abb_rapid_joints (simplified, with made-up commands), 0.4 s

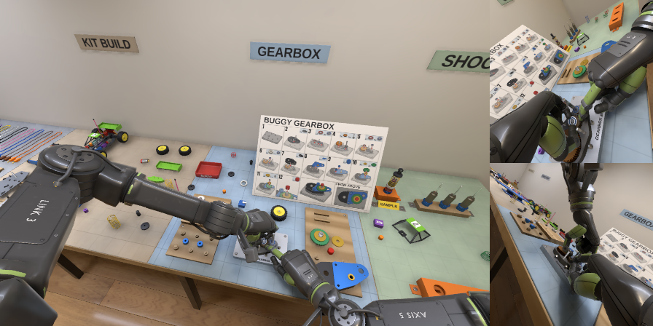R joints 63 39 -122 116 -38 -50 111, 388 -27 8, 37 32 -87, 68 54 49, 0, tips 33 78 95, 28 109 122, 5 40 64, -10 38 59, -22 38 55. L joints 83 34 -118 108 -150 33 -116, 442 33 34, 5 -6 -100, -69 72 -7, 4, tips 18 -34 107, 18 -60 107, 6 -45 63, -10 -43 56, -22 -42 51. Torso joints 450. Base. Camera 103 16 628, 74 16 -65, 21 -98 0
T_ROB_R: MoveAbsJ [63.2,38.9,-122.1,115.8,-38.3,-50.5,110.5], v10, fine, tool0;
T_ROB_R: g_MoveTo 0.0;
T_ROB_R: Set_thumb [33.2,78.5,94.8];
T_ROB_R: Set_index [28.5,108.8,121.9];
T_ROB_R: Set_middle [5.5,40.4,63.8];
T_ROB_R: Set_ring [-9.7,37.6,59.0];
T_ROB_R: Set_little [-21.9,37.6,54.6];
T_ROB_L: MoveAbsJ [82.7,33.7,-118.2,108.1,-149.7,32.8,-115.6], v10, fine, tool0;
T_ROB_L: g_MoveTo 4.0;
T_ROB_L: Set_thumb [17.7,-33.7,106.8];
T_ROB_L: Set_index [18.1,-60.3,107.5];
T_ROB_L: Set_middle [6.4,-45.1,63.1];
T_ROB_L: Set_ring [-10.4,-43.5,55.9];
T_ROB_L: Set_little [-21.7,-42.0,51.2];
Set_torso [450.1];
Set_base [0.0,0.0,0.0];

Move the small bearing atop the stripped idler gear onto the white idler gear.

T_ROB_R: MoveAbsJ [64.1,37.6,-122.6,114.9,-34.0,-50.3,108.8], v20, fine, tool0;
T_ROB_R: Set_thumb [33.2,78.4,94.7];
T_ROB_R: Set_index [26.5,95.0,125.7];
T_ROB_R: Set_middle [5.5,40.4,63.7];
T_ROB_R: Set_ring [-9.8,37.5,58.4];
T_ROB_R: Set_little [-21.5,36.9,54.8];
T_ROB_L: MoveAbsJ [83.4,33.7,-118.2,108.5,-149.0,32.8,-115.8], v20, fine, tool0;
T_ROB_L: g_MoveTo 0.0;
T_ROB_L: Set_thumb [19.0,-45.9,99.8];
T_ROB_L: Set_index [20.0,-50.3,101.8];
T_ROB_L: Set_middle [6.4,-45.1,63.3];
T_ROB_L: Set_ring [-10.7,-43.7,55.5];
T_ROB_L: Set_little [-21.2,-42.0,51.2];
